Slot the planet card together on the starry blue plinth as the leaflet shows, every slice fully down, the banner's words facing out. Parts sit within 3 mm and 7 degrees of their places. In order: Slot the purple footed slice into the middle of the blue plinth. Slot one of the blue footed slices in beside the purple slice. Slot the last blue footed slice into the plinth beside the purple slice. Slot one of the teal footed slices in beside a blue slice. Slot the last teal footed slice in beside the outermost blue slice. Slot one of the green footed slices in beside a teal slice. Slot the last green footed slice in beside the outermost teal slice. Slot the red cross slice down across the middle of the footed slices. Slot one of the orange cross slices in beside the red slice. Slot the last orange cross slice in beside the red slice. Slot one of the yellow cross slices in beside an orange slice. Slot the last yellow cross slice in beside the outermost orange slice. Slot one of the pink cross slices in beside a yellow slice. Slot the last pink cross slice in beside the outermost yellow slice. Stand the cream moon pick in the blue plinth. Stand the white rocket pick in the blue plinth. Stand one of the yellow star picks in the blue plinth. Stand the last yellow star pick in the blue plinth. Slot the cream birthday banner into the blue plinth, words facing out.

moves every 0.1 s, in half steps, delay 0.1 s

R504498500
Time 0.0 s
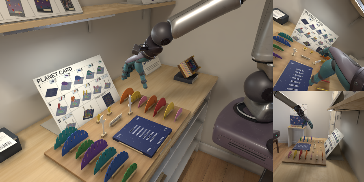C528 R497588434500600500426500567096t515488623i521606624m504606625r487607622l472604602e595491406

Rm500498500
Ri498500500m500481499r500489501l500498501
Ri496500500m500456485r500458494l502476507
Ri495500500m502445462r502437467l506446496
Rm502459456r503449447l507439468
Ri498500500m502482469r502476457l505461455
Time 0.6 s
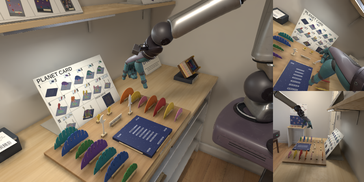C528 R497588434500600500426500567076t515488623i517605624m505553599r488550603l476563606e595491406

Rl501488464
Rm500499494r500500496l500500486
Rm500500495r500500498l501500497
R502496500r500500498l501500498
R502488500r500500498e500488500
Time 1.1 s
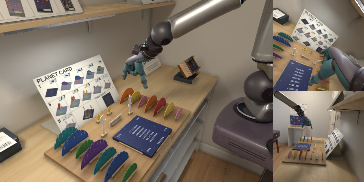C528 R497588434500600500426500567072t515488623i516605624m506544575r490539570l479538563e595491406

R502474500r500500498e500474500
R504458502r500500498l500501499e500458500
R504446502e502450500
R504434502r500501499l500501499e506446501
R502436500r500501499e504446500
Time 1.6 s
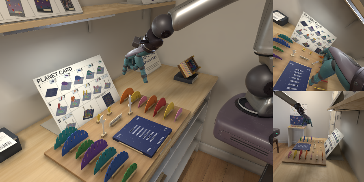C528 R497579434500600500425500567072t515488623i516605624m506544574r490539567l479539560e596483406

R502440500e502446500
R502446500e500446500
R502446500e500446500
R504444500e500446500
R504444500e500446500
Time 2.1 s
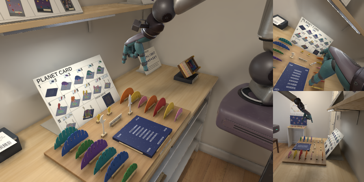C528 R497568434500600500425500567072t515488623i516605624m506544574r490540567l479539560e596474406

R504444500e500446500
R504446500e500446500
R504444500e500446500
R504446500e500446500
R504446502e500446500
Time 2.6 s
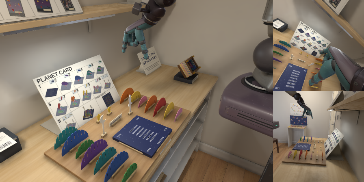C528 R497555434500600500425500567072t515488623i516605624m506544574r490540567l479539560e596460406

R502446502e498446500
R502446502e498446500
R502448500e498446500
R504458500e494448499
R504472500e494462499
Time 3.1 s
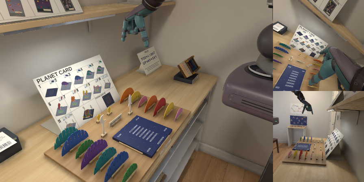C528 R497545434500600500425500567072t515488623i516605624m506544574r490540567l479539560e596451406

R504486500
hold
hold
hold
B496506506
B487517518
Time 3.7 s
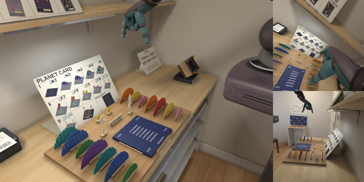C528 R497543434500600500425500567072t515488623i516605624m506544574r490540567l479539560e595446405

B476530532
B469538541
B468540543
B473535537
B482524526
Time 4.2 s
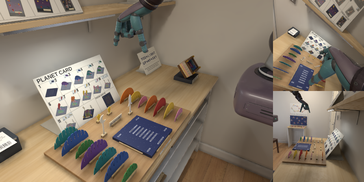C528 R493543396500600500418500557072t515488623i515605624m506544574r490540567l479539560e593446379

B492510511
hold
hold
hold
hold
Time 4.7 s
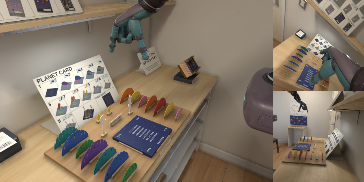C528 R492543390500600500416500555072t515488623i515605624m506544574r490540567l479539560e593446375

hold
hold
hold
R504500504t500501500i500499500
R502502520t500512501i500489501
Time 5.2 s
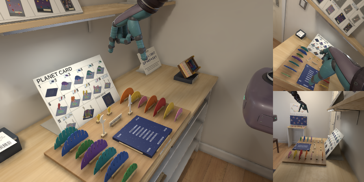C528 R492543388500600500416500554072t515488623i515605624m506544574r490540567l479539560e593446375

R500508540t500512501i500488501
R496520574500502502500t500515501i500485501
R493536600t500513500i500486500
R489558622502504504500t500513500i500487500
R484574631502504504500t500513500i500488500
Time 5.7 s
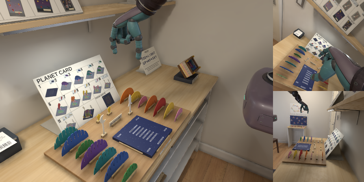C528 R491547401500600500417500555042t515507624i516585625m506544574r490540567l479539560e587447378

R476594628504506504500t500512500i500488500
R471608618504506504500t500510500i500488500
R462624589503506506500t500509500i500489500
R456636558503506506500t500509500i500496500
R446642514503506506500t500503500i499496500
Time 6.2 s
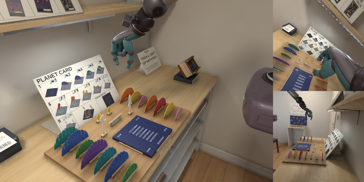C528 R486566424498600502419497558019t515522624i516569625m506544574r490540567l479539560e569454383

R442642478503506506500t500504500
R440634441505506507500t500503499i500495499r500500499l500500499
R442626417t501512497i502488497m500500498r500500497l500500498
R444618400504504504500t500504499i500496499m501500500r500500499l500500499
R447612392504504504500t501507498i501493498m500500498r500501498l500500498
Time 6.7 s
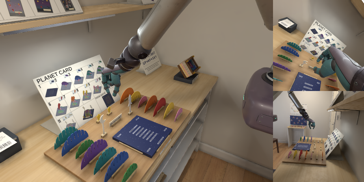C528 R472599418494600504421493561003t516533623i516558624m506544573r490540565l478539559e537483360

R453608390504504504500t499495502i499507502m500500501r500500501l500500501
R459604393
R469590412502502504500m500500502
R479574435
R490554465t500499500
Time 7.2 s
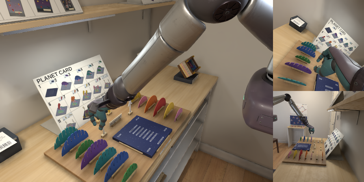C528 R462621396492600506423490563009t515530625i515564625m506544574r490540566l478539559e533508338

R496538481
R501526494
R502518498
R502510500
hold
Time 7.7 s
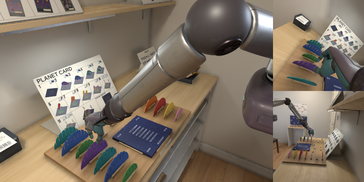C528 R461628393492599506423490563010t515529624i515564625m506544575r490540566l478539559e532515335

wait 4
R504498500
R506496501
hold
hold
hold
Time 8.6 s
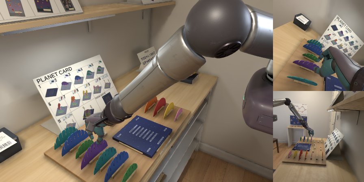C528 R461628393492599506423490563010t515529624i515564625m506544575r490540566l478539559e532514335

R504508504t500506500i500495500
R503518506
R503520506i500494500
R502514504t500505500i501494500
R504506502t500505500i501494500
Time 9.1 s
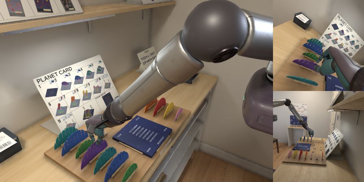C528 R461631394492599506423490563001t515535624i516559626m506544575r490540566l478539559e532517335

R504502500t500505500i501494500
Rt500505500i500495500
Rt500501499i500497499
Rt501505498i501493497m500500498r500501499l501500499
Rt501508497m500500497r500500497l501500497
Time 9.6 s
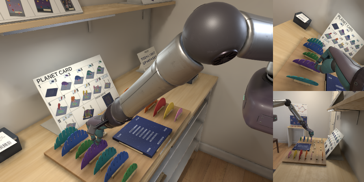C528 R461632394492599506423490563000t515538625i517551625m506544574r490540566l478539559e532518335

R502496500t501510497m500500497
R502492500t501509497m500500497r500500497
R502486500m500500497r500500497l500500498
R504480500m500500497l500500498
R506472503m500500497r500500497l500501498
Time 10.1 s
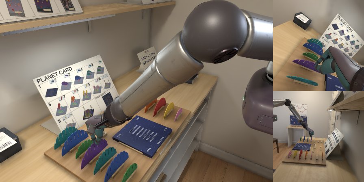C528 R461631394492599506423490563000t515538625i517550625m506544569r490540561l479539556e532517335

R508464505
R521454514m500500497r500501498l500501498
R541448531
R573442552
R601444573i500497499m500501499r500501499l500501499e512438519
